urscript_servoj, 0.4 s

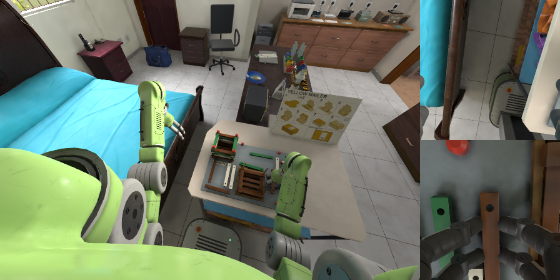R joints 8 -24 55 71 135 127 38, 432 -243 29, 0 0 -100, 1 100 0, 11, tips 19 -13 145, 18 15 146, -18 15 146, -18 -13 145. L joints 21 -16 92 39 114 155 -167, 471 346 214, 0 0 -100, 18 -98 0, 126, tips 18 74 147, 18 -74 147, -18 -74 147, -18 74 147. Torso joints 748. Base. Camera 103 20 785, 56 16 -81, 27 -96 0
servoj([0.1312, -0.4255, 0.9593, 1.2425, 2.3551, 2.2204, 0.6589]) # right
rq_move(232) # right
set_thumb([0.019, -0.013, 0.145]) # right
set_index([0.018, 0.015, 0.146]) # right
set_middle([-0.018, 0.015, 0.146]) # right
set_ring([-0.018, -0.013, 0.145]) # right
servoj([0.3664, -0.2810, 1.6105, 0.6872, 1.9878, 2.7070, -2.9077]) # left
rq_move(0) # left
set_thumb([0.018, 0.074, 0.147]) # left
set_index([0.018, -0.074, 0.147]) # left
set_middle([-0.018, -0.074, 0.147]) # left
set_ring([-0.018, 0.074, 0.147]) # left
set_torso([0.748])
set_base([0.000, 0.000, 0.0000])

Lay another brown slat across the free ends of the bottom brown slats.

servoj([0.0909, -0.5777, 1.2242, 1.2887, 2.1567, 2.5043, 0.4847]) # right
rq_move(255) # right
set_thumb([0.019, 0.003, 0.138]) # right
set_index([0.018, -0.009, 0.135]) # right
set_middle([-0.018, -0.008, 0.135]) # right
set_ring([-0.018, 0.010, 0.134]) # right
servoj([0.3669, -0.2830, 1.6118, 0.6883, 1.9878, 2.7071, -2.9083]) # left
set_base([0.000, 0.000, 0.0001])
